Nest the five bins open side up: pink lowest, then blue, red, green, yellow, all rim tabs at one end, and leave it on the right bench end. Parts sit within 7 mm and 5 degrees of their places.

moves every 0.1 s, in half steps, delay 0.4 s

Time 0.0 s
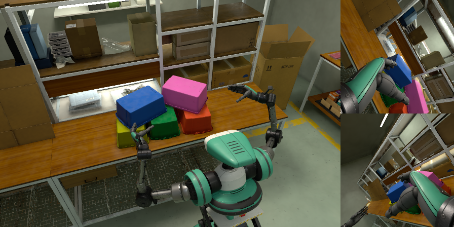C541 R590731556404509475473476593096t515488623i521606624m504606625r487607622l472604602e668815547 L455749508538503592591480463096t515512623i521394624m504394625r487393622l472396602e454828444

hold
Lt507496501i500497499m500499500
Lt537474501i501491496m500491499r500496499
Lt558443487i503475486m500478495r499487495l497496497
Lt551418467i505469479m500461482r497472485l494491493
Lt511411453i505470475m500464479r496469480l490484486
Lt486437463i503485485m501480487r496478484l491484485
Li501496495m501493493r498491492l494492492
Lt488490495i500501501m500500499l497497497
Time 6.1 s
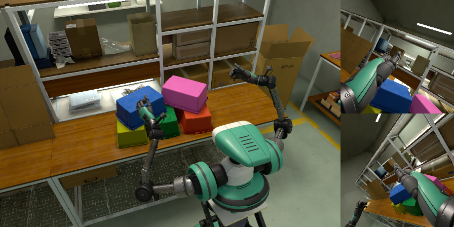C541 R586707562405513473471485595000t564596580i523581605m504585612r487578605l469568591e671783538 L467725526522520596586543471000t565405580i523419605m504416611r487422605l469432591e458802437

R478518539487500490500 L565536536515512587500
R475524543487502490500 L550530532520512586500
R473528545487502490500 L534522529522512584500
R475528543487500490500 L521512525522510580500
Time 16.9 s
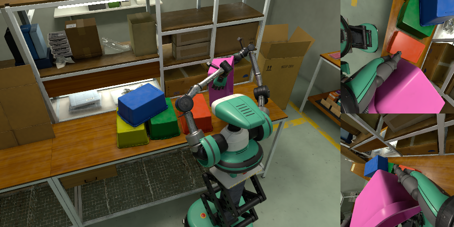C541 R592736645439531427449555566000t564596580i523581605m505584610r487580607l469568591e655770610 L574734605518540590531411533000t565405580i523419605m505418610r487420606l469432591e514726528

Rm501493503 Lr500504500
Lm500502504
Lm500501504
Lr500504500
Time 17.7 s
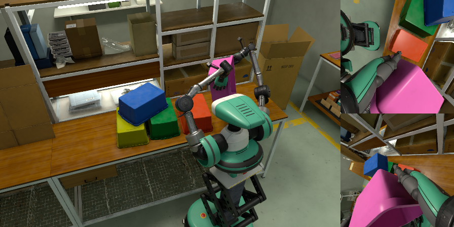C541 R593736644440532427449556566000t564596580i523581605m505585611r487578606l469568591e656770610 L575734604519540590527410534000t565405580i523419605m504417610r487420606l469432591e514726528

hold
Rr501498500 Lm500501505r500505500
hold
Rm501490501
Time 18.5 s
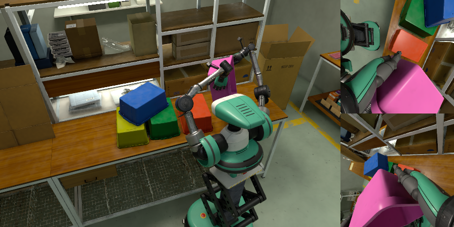C541 R593736644440532427450556566000t564596580i523581605m505586611r487578605l469568591e656770610 L575734604519540590527410534000t565405580i523419605m505415611r487422606l469432591e514726528

R489496476502502500500t497501499i500496498m500495498r500496498 L505502523498496500500t494497499i500504498m500505498r500504498
R489496476t496502499 Lm500504499r500504499
Rl500499499 Lr500503500l500501499
Rt499501500i500498500m500497500r500498500 Lt500500501m500503500r500503500
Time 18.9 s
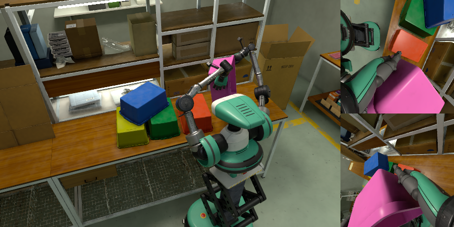C541 R593736644440532427450556566000t564596580i523576601m505582606r487574601l469564587e656770610 L575734605519540590527410535000t565405580i523425601m505418607r487425601l469436587e515726529

Rt501500500m500497500r500498500 Lt502501500m500503500r500503500
Rt502499500i500498500m500497500 Lm500503500r500502500
Ri500498500m500497500r500498500 Lt502501500m500503500r500502500 B500497498
Rt502499500r500498500 Lm500502500r500502500 B499488494
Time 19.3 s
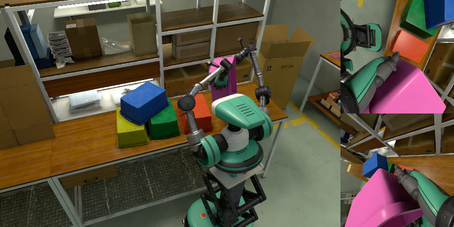C541 R592736643438534429452555569000t560598579i523573598m505579602r487571597l470562586e658771610 L576734606518544588528412538000t559402579i523429599m505422601r487429595l470438586e516726530

Ri500499500m500497500 Lt502501501i500501500m500502500r500502500 B498476488
Rm500498500r500498500 Lm500502500r500502500l500501500 B498465483
Ri500499500 Lm500502500 B497457479
Rt501499501m500498500r500499500 Lt501500500r500501500 B497453477
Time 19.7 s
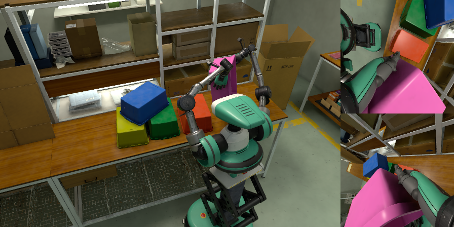C541 R592736642438534429452555568000t561597579i523572596m505578600r487570595l470561585e658771610 L576734606519543588527411537000t561403579i523430598m505424598r487430592l469439585e517726530

R496496487i500499500m500498500r500499500 Li500501500m500501500 B497455477
Rm500498500 Lr500501500l500501500 B497461480
Ri500499500m500498500r500499500 L495498507m500501500 B497471485
Rm500498500 Lr500501500 B499483491
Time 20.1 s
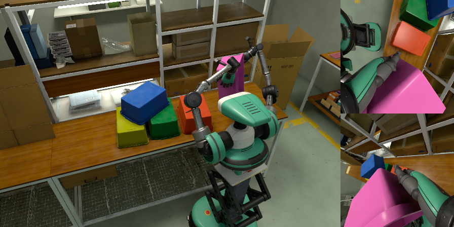C541 R610736648435534432455555570000t562597579i523571594m505577598r487569594l470561585e675771612 L592734613523542588529411536000t563404580i523430597m505425597r487432591l469440583e529726539

Ri500499500m500498500r500499500 Lm500501500r500501500 B500490495
Rm500498500 Ll501500500 B501486494
Ri500499500m500498500r500499500 B501475488
Rm500498500 Li500501500m500501500r500501500 B501463482
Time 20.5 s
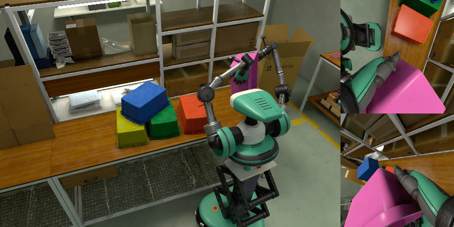C541 R634736653431533435458555572000t563596580i523570593m505576597r487569592l470561585e695771614 L615734620527543586531411534000t563404580i523431596m505425596r487432590l469440582e547726549

Ri500499500m500498500r500499500 Ll499500500 B501455478
Rm500498500 B502452476
Ri500499500m500498500r500499500 Lm500501500r500501500 B502455477
Rm500498500 B501462481
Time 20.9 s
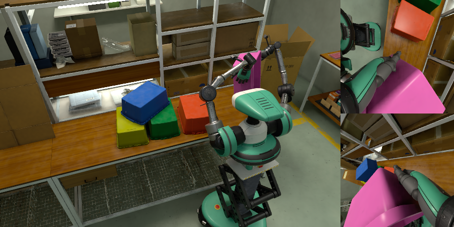C541 R637736654431534436460555573000t563596580i523570591m505576596r487568591l470561585e703771615 L617734621529542586531411533000t563404580i523431596m505426596r487432589l470441582e553726553

Rm500498500r500499500 Ll500501500 B501473487
Lr500501500 B501486493
Ri499500500m500498500
hold
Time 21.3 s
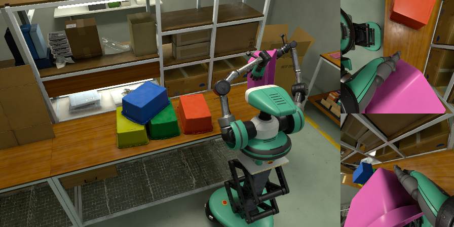C541 R669736662426533441465555576000t563596580i523569590m505575594r487568590l470561585e727771617 L647734631534543584534411531000t563404580i523432595m505426595r487432588l469440581e573726565

Rr501500500
Rm500499500
Ri501500500
hold
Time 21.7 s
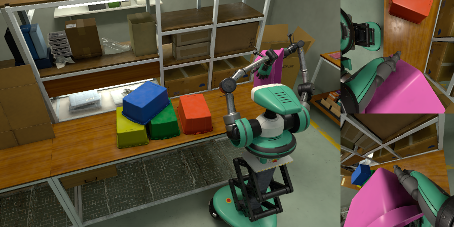C541 R679736663425533443467555576000t563596580i523569590m505575594r487567589l469561585e736771618 L656734633536542583535411530000t563404580i523432595m505427595r487433588l470441581e581726570

hold
Rm500498500
Rr500499500
hold
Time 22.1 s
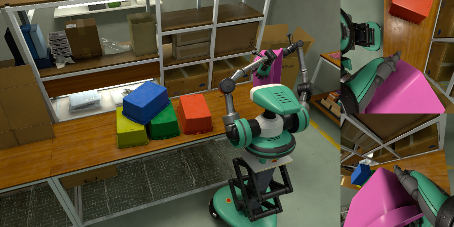C541 R678736663425534443467555576000t563596580i522569589m505575593r487567589l469561585e736771618 L655734633536542583534411530000t563404580i523432595m505427594r487433587l470441581e581726570

Ri500499500
Rm500499500
hold
hold
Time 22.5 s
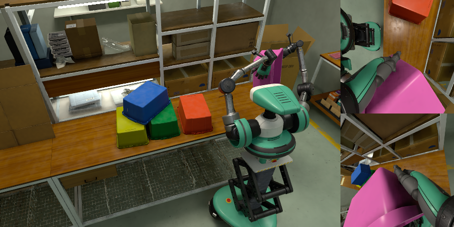C541 R678736663425534443467555576000t563596580i523569589m505574593r487567589l469561585e736771618 L655734633536542583534411530000t563404580i523432595m505427594r487433587l470441581e581726570

hold
hold
Rm500499500
hold
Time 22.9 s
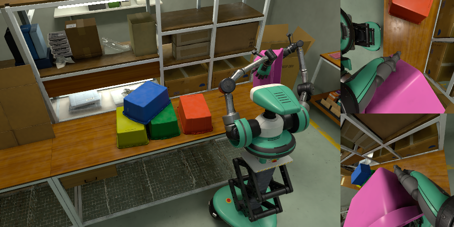C541 R678736663425534443467555576000t563596580i523569588m505574592r487567588l469561585e736771618 L655734633536542583534411530000t563404580i523432595m505427594r487433587l469441581e581726570

hold
R495520493 L501526504502498500500
R495550495498498500500i500501503m500500503r500501503 L504554503502498502500i500499502m500499503r500500503l500499502
R496580497494498497500t501500500i500503507m500502508r500504508l499503502 L504584501503498505500t501501500i500494505m500497506r500497509l500496505
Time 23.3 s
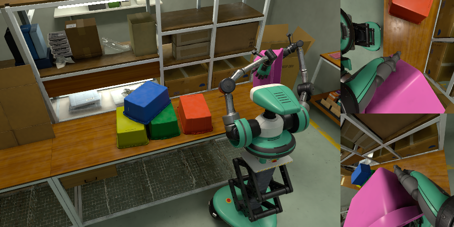C541 R678736663425534443467555576000t563596580i523569588m505574592r487567588l469561585e736771618 L655734633536542583534411530000t563404580i523432595m505427594r487433587l469441581e581726570

R498596500495496495500i500509514m500507515r499510516l499504504 L504600501503496505500i500492506m500491514r500491515l499494507
R498608498495496495500i500511514m500509516r499508513l499505504 L504612501503498505500i500491508m500490515r500489516l499493508
R495610495494496497500i500510511m500507513r499506510l500504503 L506614503505498507500i500491506m500492513r500490514l499494505
R489610492491494495500i500507506m501503509r500502506l500504503 L505614507507498507500i500495503m500496508r500494509l499496503
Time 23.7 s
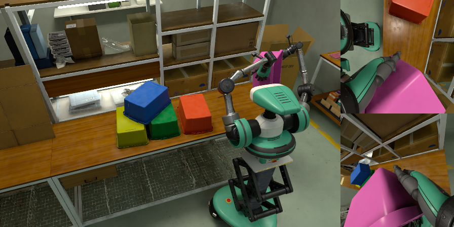C541 R678741663425534443467556576000t563596580i523569589m505574592r487567589l469561585e738775617 L655739633536542583535411530000t563404580i523432595m505427595r487433588l470441581e579728571

R482608495487494492500i500502501m501501508r500499505 L501612510509496509500i500498501m500501505r500499506
R465606505482492485500i500499499m501498506r500498505 L489608519514496516500m500505503
R447598514480492483500r500495503 L474600526517498521500m501508501r500504503e511508510
R422574525483492489500m501493503r500493502 L450574539517498523500m501511500r500506502
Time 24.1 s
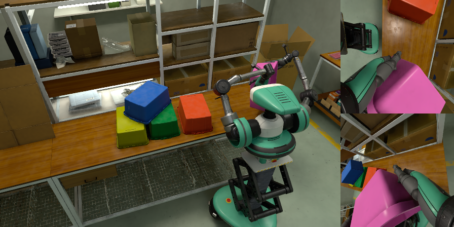C541 R679762665427534441468559574000t564596580i523580605m504586607r486580603l468566589e744785613 L655761631534543584540413528000t564404580i523422604m505413609r487420603l469433590e574732573

R404548532490494499500m500492502r500491500 L426546552515498518500m501512500r500507501
R389532536497496506500m500493501r500493500 L410530559514498516500m500508501r500506501
R383530537502498512500 L405526565514500514500
R386534536506502515500m499496502r500497500 L408530563512500512500r500503500
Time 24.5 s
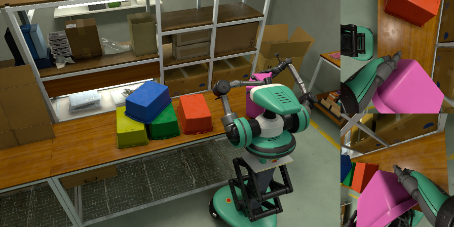C541 R675783668433536435472568568000t564596580i523581605m505591613r486586608l468569591e743791613 L652783632528542586550417524000t564405580i523420605m504408613r487416607l468431591e574735576

R392542532508502515500r500499501 L414536560512498512500
R401558526508502513500r500500501 L427552554512496512500m500502502r500501500
R412574521510498516500r500501501 L445568544514492512500m500502502r500500501e498520516
R430592510508494515500m500494501r500502501 L467586531513488510500r500499501e522524532
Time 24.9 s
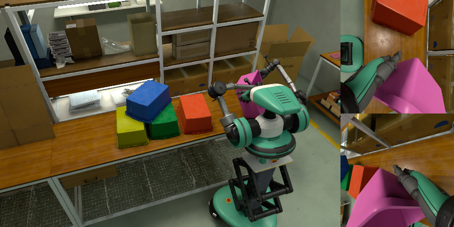C541 R660789676434536434471568567000t564596580i523581605m506584611r487577606l468569591e729792621 L638790639523539589560422519000t564405580i523420605m505418610r487422607l468431591e566737575

R447604500508490515500m501492500 L487596516511486508500
R466610487504484515500 L508602501507484505500r500499501e540560557
R479606479502482514500m501491500r500501501 L522598491506484501500m500507501e542576559
R488590474500482512500i500499500m500491501r500501500 L526582490506486499500r499499501e535568548
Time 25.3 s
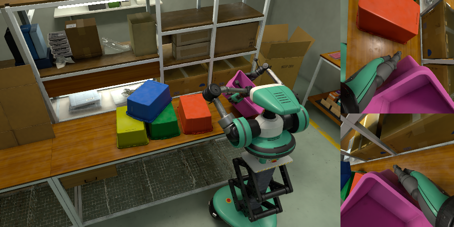C541 R642799686430535439467560573000t564596580i523581605m504587612r487576606l468569591e718796624 L620799649518537591567428516000t564405580i523420605m505416611r487424606l468431591e560741575

R489570476501484508500m500491501e487524494 L521562493506488499500m500508501e529556535
R491538478i499499499m500491501e488514496 L512532500e517536521
R490514482m500491502r500500499 L507510507m500509502
Lm500508502
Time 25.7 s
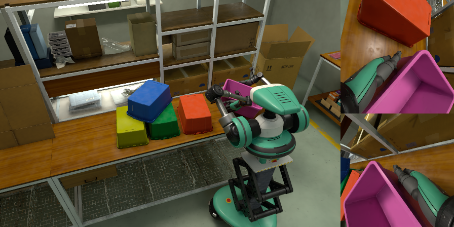C541 R634822687431532435455551573000t564596580i523581605m505587611r487578607l468569591e713805623 L617821649505535594570432522000t564405580i523420605m505413611r487422606l468431591e567751584

hold
Rm501491502 Lr501500499
R491500491498498500500i501500501 L503496509503502496500
R496494497501502494500 L500490500499500494500m500508503
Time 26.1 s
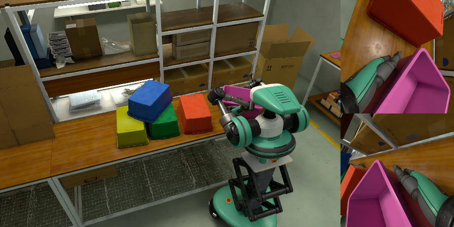C541 R634831686433531432450549571000t564596580i523580604m505585610r487578606l468569591e711809622 L619830647499534594568432526000t564405580i523420605m505414610r486422607l468431591e571759589

R503488507502510488500 L495486491494498489500
R511484518505518481500m500495502 L493482479486496486500
R521476525506522477500 L487478468480498485500m500502500
R532464529506526475500m500505499 L483466465480502483500m500496499
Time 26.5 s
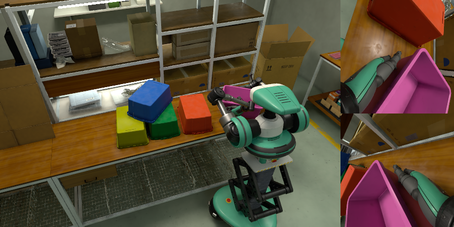C541 R634831686433532433451549572000t564596580i523580605m505583611r487578606l468569591e711809622 L620830646499535594568431526000t564405580i523420605m505416610r487422606l468431591e570759589

R543446521499526478500m500507499 L480450469480510483500m500494498
R555426508492526483500m500506499 L477430478484520485500m500494499
R563414497486526486500 L474418486486528486500m500497499
R568412492484526487500 L471416492488532488500
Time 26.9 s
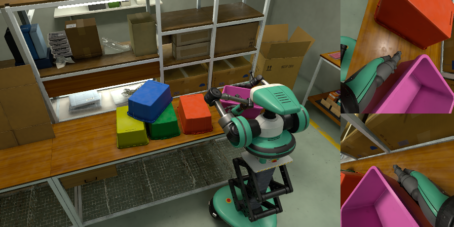C541 R637828690430543443467552579000t564596580i523580605m505577613r487578606l468569591e715806622 L618827641501545589561429535000t564405580i523420605m505423613r487422606l468431591e564758586

R569420486483528489500 L472424500489534490500
R568434480485530492500 L471438508493536493500
R565452473487532494500 L472454514498538498500
R562464467487532494500 L473468518502538500500
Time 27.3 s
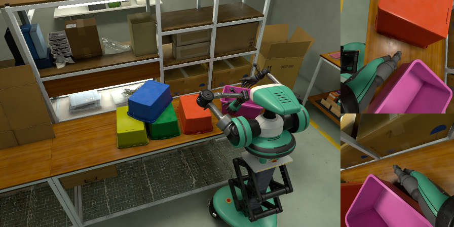C541 R647816693427549453488558580000t564596580i523580605m505583612r487578606l468569591e724799622 L614815637516553583558426535000t564405580i523420605m505416611r487422606l468431591e550754575

R556474462487532494500 L474478522504538501500e471512465
R553478459488532496500 L476480527504538501500
R549482459488534496500 L477482529506538501500
R547484456486534496500 L479486531506538499500
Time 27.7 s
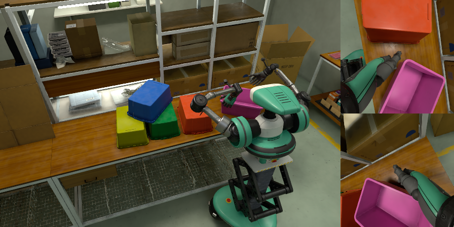C541 R662801689420550467511567573000t564596580i523580605m505584612r487578606l468569591e735793618 L609801638541555573563425521000t564405580i523420605m505416611r487422606l468431591e539754563

R543488456484534496500 L479490535506538499500
R537492455484534498500 L476494539504538499500
R533498454484534498500 L476498541502536500500
R531502454484532498500 L477504543502536500500
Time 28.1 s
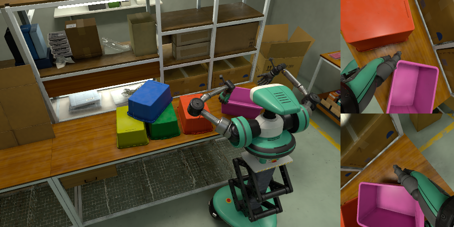C541 R672797681416551483531572562000t564596580i523580605m505584612r487578606l468569591e747790609 L605797643559553561566425501000t564405580i523420605m505416611r487422606l468431591e533757558

R527506453482532497500 L479508547502536498500
R523510453482532497500 L479512549500536498500
R517514452482534497500 L480514552500534500500
R514520449482534497500 L482518554500534502500
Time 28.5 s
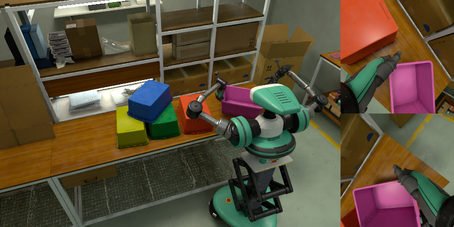C541 R680796673414552499546577545000t564596580i523580605m505584612r487578606l468569591e756787601 L600796651573551545564425482000t564405580i523420605m505416611r487422606l468431591e531762557

R510528449484534496500 L490526555500534500500
R504540448489534494500 L498538556500534500500
R494552448496534489500 L505552551502530502500
R485566451498532484500 L511564546503526505500e543524549
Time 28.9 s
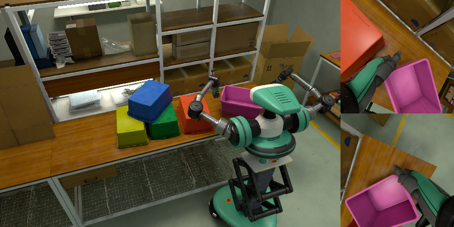C541 R684798663417554514556580523000t564596580i523580605m505584612r487578606l468569591e762783592 L597798661582551526557425467000t564405580i523420605m505416611r487422606l468431591e533767563

R482568461503528482500 L513568536503522507500
R482558471502522486500 L514558528501516504500
R487540480501514490500 L510540518501510504500
L505520509
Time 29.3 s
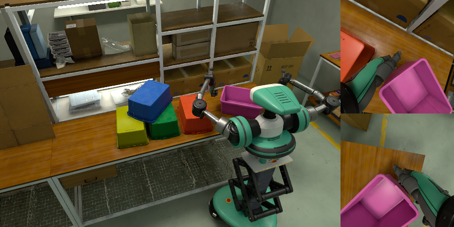C541 R685806655424559528562578505000t564596580i523580605m505584612r487578606l468569591e766780585 L596805670585552508549425456000t564405580i523420605m505416611r487422606l468431591e541772574

R499504496500502498500
hold
L500498498
hold
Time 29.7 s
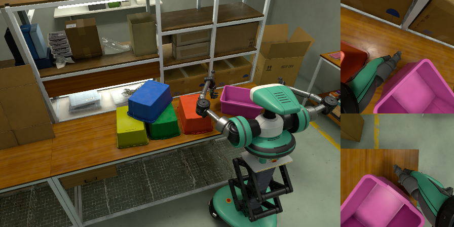C541 R682818649436565541570571496000t564596580i523580605m505584612r487578606l468569591e765782587 L598817676584554498546427449000t564405580i523420605m505416611r487422606l468431591e548777580

hold
L500498500
hold
hold
hold
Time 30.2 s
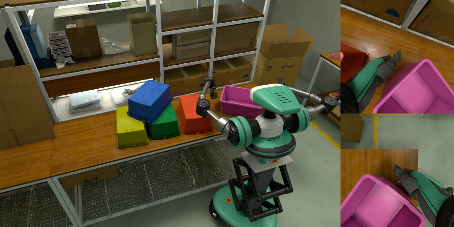C541 R682818648437566541570571495000t564596580i523580605m505584612r487578606l468569591e765783587 L598818676584555498546428449000t564405580i523420605m505416611r487422606l468431591e549777581

R489500504 L515498494
R476500509 L532498491
R468500513 L542500488
R468498513 L543498486
R470492512 L540490488
R474484508 L532482489
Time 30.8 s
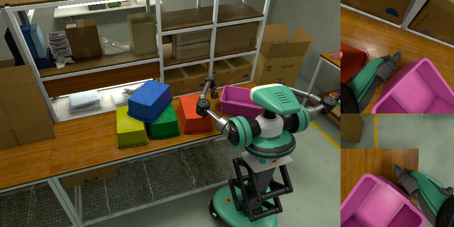C541 R682818649437566541570571495000t564596580i523580605m505584612r487578606l468569591e764783588 L599817676584555498546428449000t564405580i523420605m505416611r487422606l468431591e549777581

R485470506 L521470493
R491462503l500499499 L511464496
R494472499m500498500 L511472496
Ri499499499l500498499 Lm500503501
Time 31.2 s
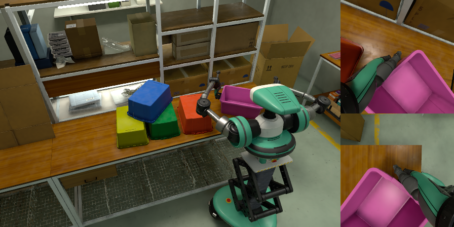C541 R675818651437566541571571495000t564596580i523580605m505584612r487578606l468570591e759788596 L608817673584555498546428449000t564405580i523420605m505415611r487422606l468431591e549776581

Li500502500
Rm499497500r500498501 L510498498i500503500m500504501r499501500
R495498503500498502500i500499500l500498500 L511498496500500498500
R502498512502492502500 L514498488500494498500m500505501r499502500
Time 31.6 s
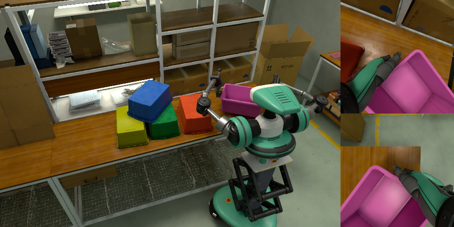C541 R674812652437566541571570495000t564596580i523581605m505586611r487579605l468570591e757789600 L609811673583555499547428449000t564405580i523418605m505414611r487421606l468431591e549773581

R511498524501482504500m500497500 L517498480500486498500i501503499
R519498537501474506500i500498500r500497501 L523498471500476498500i501504499
R523498546501468506500 L528498464500468498500m500505501r501501500
R529498553503464507500m500496500 L536498463500466498500
R532498557503462507500i501498500 L546500464500464498500i500503499m500505501r501501501e494470487
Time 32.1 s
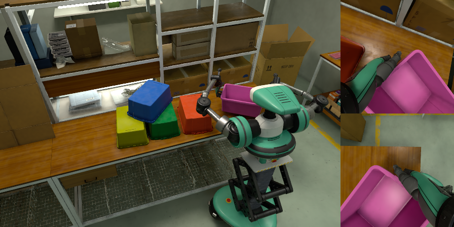C541 R674812652437567540571570496000t564596580i523581605m504585611r487579606l468569591e757788599 L609811673583556499548428449000t564405580i523418605m505414611r486421606l468431591e548773580

R541498563501462506500 L561500469500464498500e512464502
R551498568501462506500r501497500e495500507 L579498473500464498500m500505501
R562500570501464504500i500499500m501496501l500500499 L596498482500466498500i499503499
R569500569502466502500 L605496489500468498500
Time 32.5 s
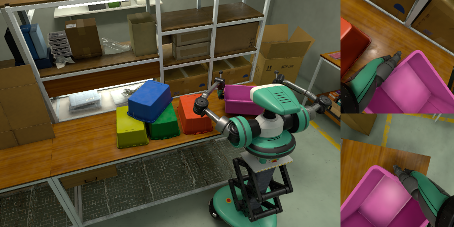C541 R680812661428565525569572512000t564596580i523581605m504585611r487579606l468568591e760787595 L612811667581555518557428460000t564405580i524419605m505415611r487422605l468431591e543769575

R559508555502472502500r500497500 L594506494502474498500i499502499m500505501
R540514540502480502500m500496501 L573512497502482498500
R515526520 L545524499502490498500
R499532506500496502500 L524530500
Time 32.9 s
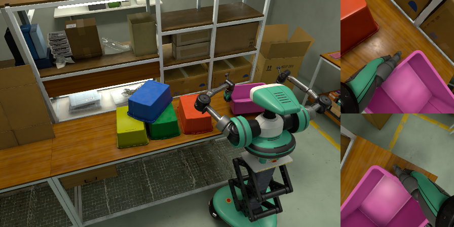C541 R692812674422563505562573529000t564596580i524580605m505585611r487579606l468568591e760787596 L624811663574556538566428477000t564405580i523420605m505415611r487422606l468431591e548762577

R490524499l501500500 L512522500501500496500
Li501501500
hold
Rm499496501r500497499 Lr499500500
